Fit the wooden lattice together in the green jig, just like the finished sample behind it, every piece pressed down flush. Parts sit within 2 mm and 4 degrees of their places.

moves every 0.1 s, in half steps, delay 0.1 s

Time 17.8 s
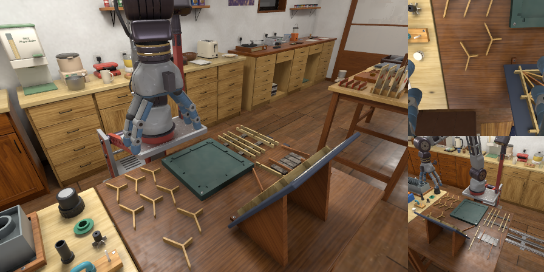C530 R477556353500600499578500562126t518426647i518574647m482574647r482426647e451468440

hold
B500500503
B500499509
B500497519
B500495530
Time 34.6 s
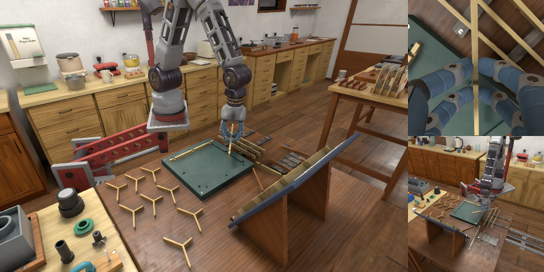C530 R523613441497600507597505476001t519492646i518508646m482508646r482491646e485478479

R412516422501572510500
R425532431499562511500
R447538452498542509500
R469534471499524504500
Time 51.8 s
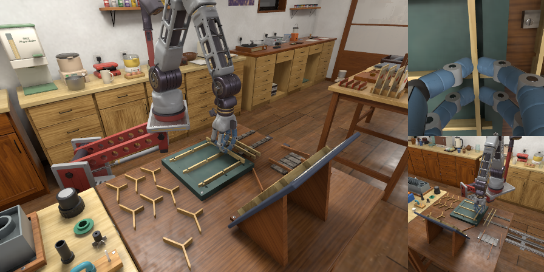C530 R517620434499600501580500561001t519491646i518508646m482509646r482492646e485480474

R498510499508500492500
R499508498507500494500
R499504498503502497500
hold
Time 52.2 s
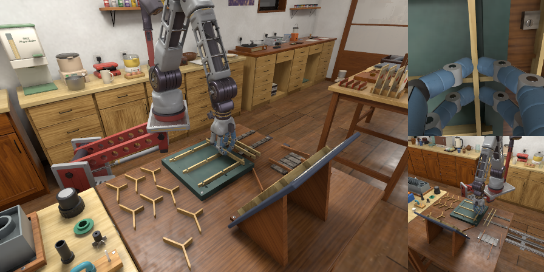C530 R517622434505600506579493560001t519491646i518508646m482509646r482492646e484481471

R499502498
R499504498498500499500
hold
R499502498496498501500
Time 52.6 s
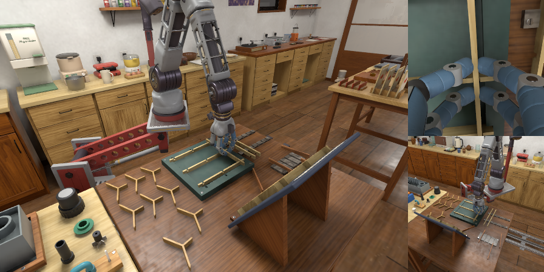C530 R517623434505600506580492560000t519491646i518508646m482509646r482493646e484481471

R501502502492498508500
R501504504489500513500
hold
hold
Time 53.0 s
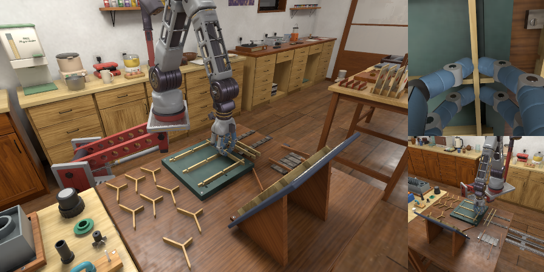C530 R517623434501600501580499560000t519492645i518508647m482509646r482493646e486481472

R500500500
hold
hold
R500502500t500507497i500488495m500488495r500511495
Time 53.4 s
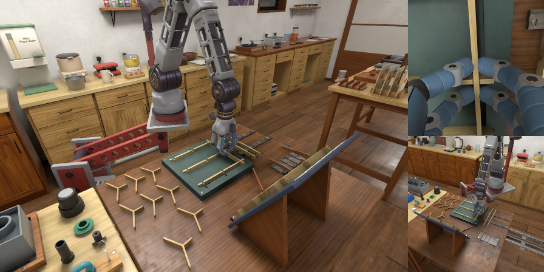C530 R517624434499600500580500560000t519492645i518508647m482509646r482493646e486481472

R500504500t500501499i500498499m500498499r500502499
Rt500499500i500501500m500501500r500499500
hold
R500502500t500500499i500501500m500501500
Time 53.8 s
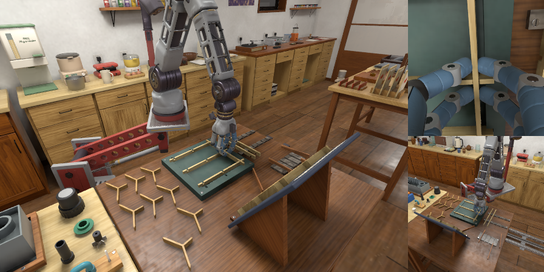C530 R517624434499600500580500560003t519490646i518509646m482510646r482491647e486481472

Rt500499499i500502500m500502500r500500499
R500498500t500496499i500505500m500505500r500496499
R500494500t500492501i500511501m500509501r500490500
R500482500t500494501i500511500m500509501r500491500
R502472501t500497501i500505500m500504500r500495500
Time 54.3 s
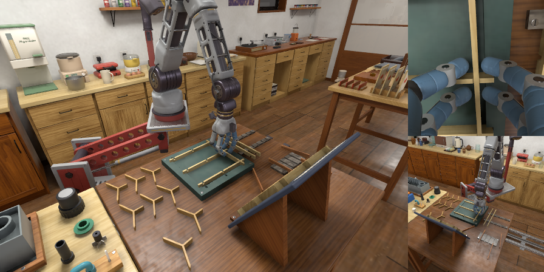C530 R517623434499600500580500560016t519484646i518516647m482516646r482485646e486481473

R512464513m500501500r500499500
R528466527500498500500i500499500m500499500
R552478552
R569494570500496500500
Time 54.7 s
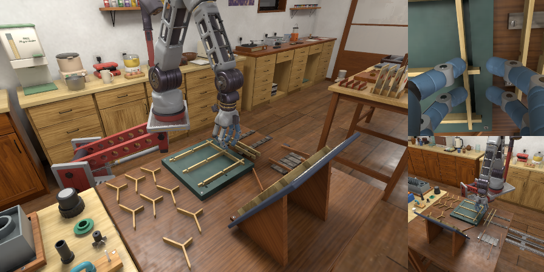C530 R521616438500600500579501561020t519482646i518519646m482518646r482482646e484478478

R570514574
R559528565
R544534546501498498500
R528528527
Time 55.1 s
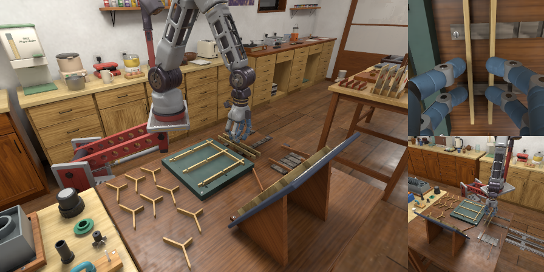C530 R535619453499600500578501562020t519482646i518518646m482518646r482482646e492478484

R511516511
R503506503
R500500500500500500500
R500500500
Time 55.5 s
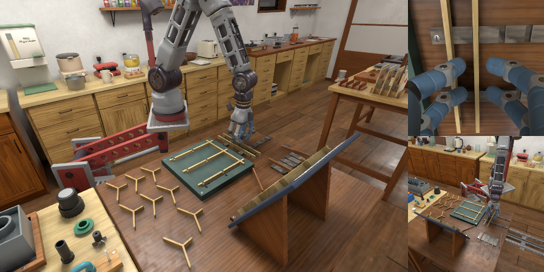C530 R537622455500600500578500563020t519482646i518518646m482518646r482482646e496480484

hold
hold
R500516500t500501500i500499500m500499500
R500528500t500504500i500496500m500495500r500504500
R500526500
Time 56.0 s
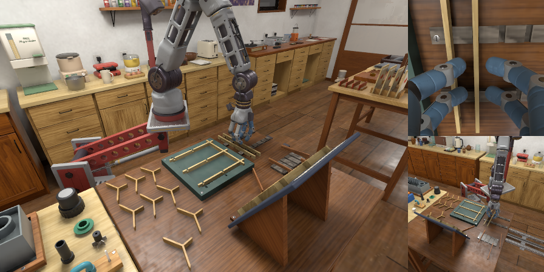C530 R537623455500600500578500563020t519482646i518518646m482518646r482482646e496481484

R500514500t500504500i500496500m500495500r500504500
Rt500504500i500496500m500495500r500504500
R500504500t500504500i500496500m500495500r500504500
Rt500504500i500496500m500495500r500504500
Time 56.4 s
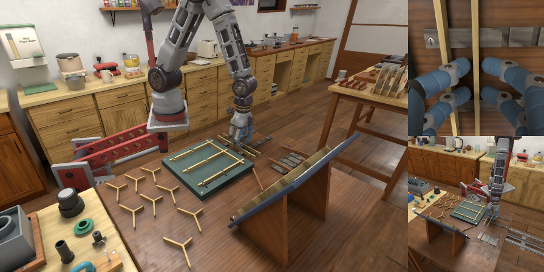C530 R537627455500600500578500563010t519488646i518514646m482512647r482487646e499483482

Rt500504500i500496500m500495500r500504500
Rt500499500i500496500m500500499r500504500
Rt499500500i500499500m500498499r500501500
R500498500t500506498i500493497m500491496r500507497
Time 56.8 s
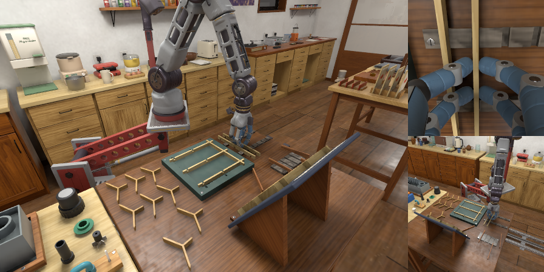C530 R537627455500600500578500563004t519490647i518510647m482510647r482490647e499483482

R500482500t500511495i500486493m500483493r500514493
R498462499t500514494i500481490m500479490r500519490
R489438489t500513494
R474430474
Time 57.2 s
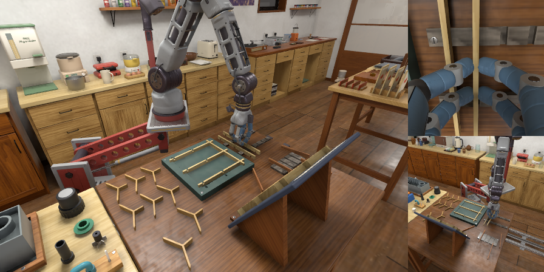C530 R537623455500600500578500563001t518492646i518509646m482508646r482491646e496481484

R449450452t500512494
R430480434
R419498425
R419500423
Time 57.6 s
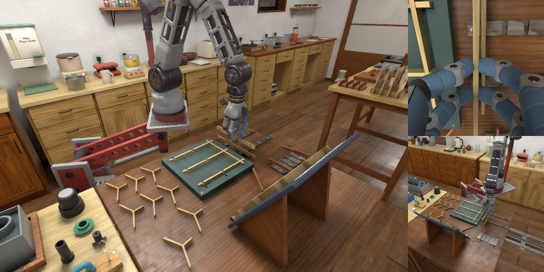C530 R527613446500600500578500563001t518492646i518509646m482508646r482491646e485476484

R419500423
R419502425
R428514433
R439526442
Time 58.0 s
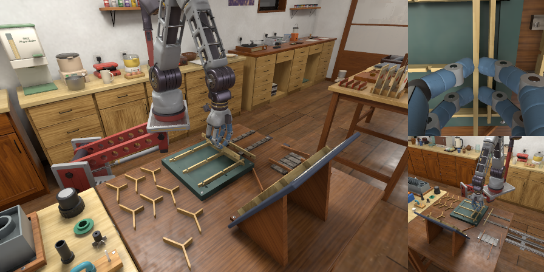C530 R510613430500600500578500563001t518492646i518509646m482508646r482491646e478476477

R457526458
R472520474500500500500
R487512489
R495506495
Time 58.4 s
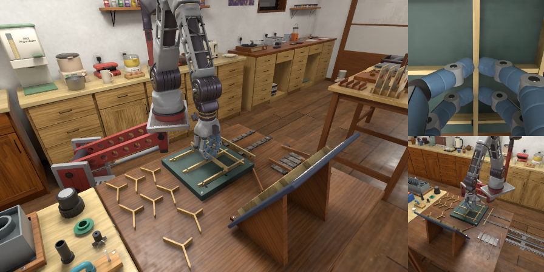C530 R500618420500600500578499563001t518492646i518509646m482508646r482491646e475479469

hold
hold
hold
R500502500498498501500
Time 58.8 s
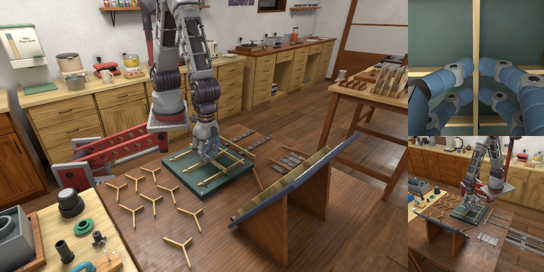C530 R500619420500600500578500563001t518492646i518509646m482508646r482491646e475480468

R500504500497496503500
R501504502499496502500
R501506502
R500508500499500502500
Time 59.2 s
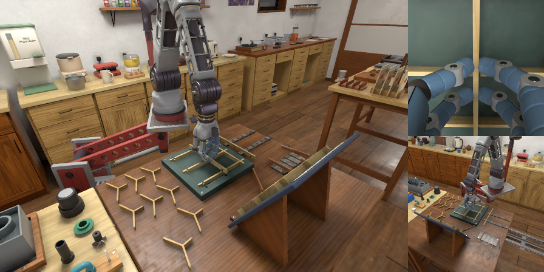C530 R500620420499600499576501565001t518492646i518509646m482508646r482491646e476480468

R502510499496500507500
R502510501494500510500
R502510501494500510500
R501508502496500507500
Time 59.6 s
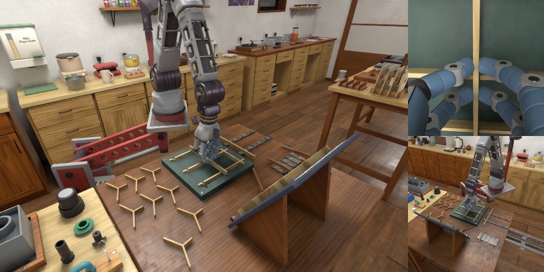C530 R500622420494600496576507565001t518492646i518509646m482508646r482491646e478481467

R501504502497498503500
R502502499
hold
R502504499
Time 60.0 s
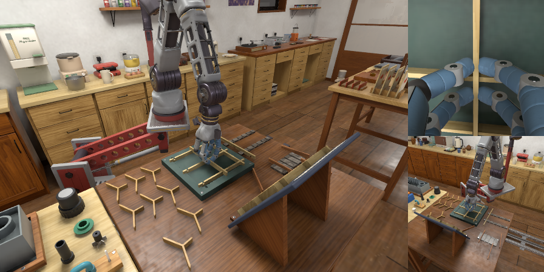C530 R500623420492600494575510565001t518492646i518509646m482508646r482491646e479481468

R502502499498500499500
R502502499501502496500
R498504499508502490500
R495506497511500487500
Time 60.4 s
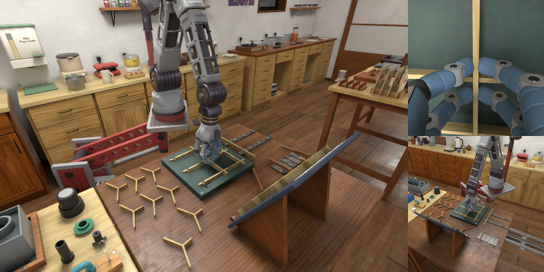C530 R500623420494600495576508564000t518492646i518509646m482507646r482491646e479481467

R496504499
R498502501
hold
Ri500483492m500480490r500518491
